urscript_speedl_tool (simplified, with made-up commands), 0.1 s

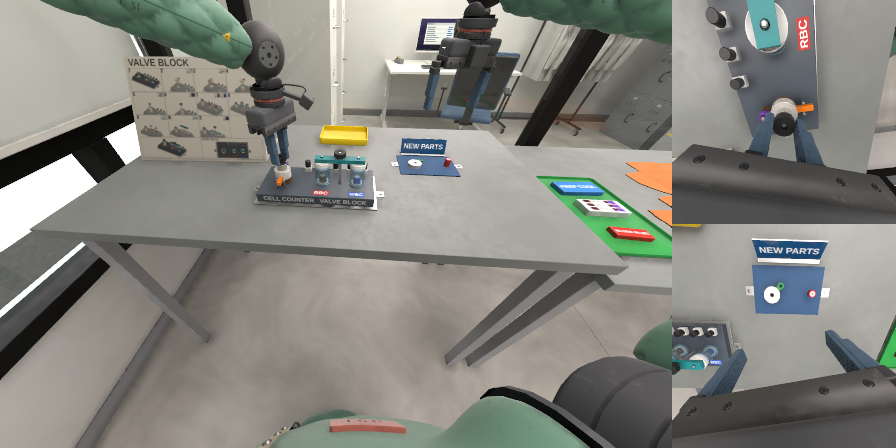R 280 165 596, 0 100 0, 99 0 17, 110. L -140 266 520, 0 100 0, -45 0 -89, 28. Camera 1228, 0 69 72, 100 0 0

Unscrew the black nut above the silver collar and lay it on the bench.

right: speedl(in_tool([0.001, 0.000, 0.000, 0.00, 0.00, 0.00]), a=5)
right: rq_move(0)
left: speedl(in_tool([-0.001, 0.000, 0.000, 0.01, 0.01, -1.09]), a=5)
left: rq_move(166)
